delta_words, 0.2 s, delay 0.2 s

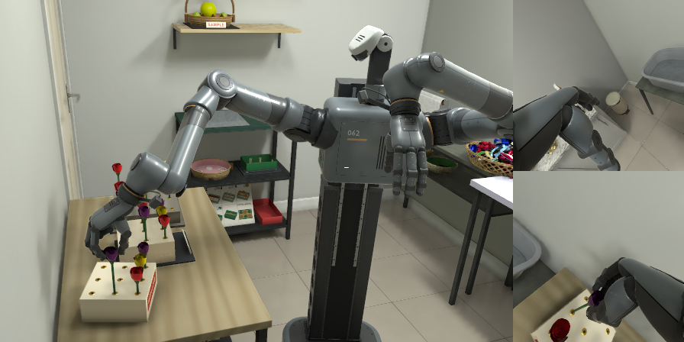R -330 629 966, -1 100 2, -91 0 -41, 28, tips 17 21 124, 25 65 125, 6 66 125, -14 42 56. L 317 397 932, 0 100 0, 1 0 100, 96, tips 17 13 122, 29 -106 123, 6 -107 125, -18 -107 121. Base. Camera 828, 1 39 92, 100 -4 0

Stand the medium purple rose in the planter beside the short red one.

R down 11 close 15t501512498i500496499m500493498r500500501 L right 0 B500500500
